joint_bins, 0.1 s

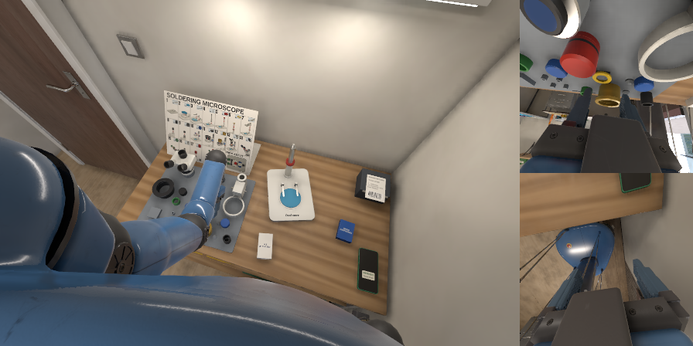R joints 8 -53 136 0 -80 -8, 136 -222 147, 5 0 -100, 0 -100 0, 94. L joints 13 16 60 -11 -111 -20, 370 323 64, -60 5 -80, -10 -99 1, 53. Torso joints 831. Base. Camera 95 20 941, 49 15 -86, 30 -95 0

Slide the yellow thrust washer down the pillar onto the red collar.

128 128 128 128 128 128 255 132 129 121 130 133 133 143 128 128 128 128
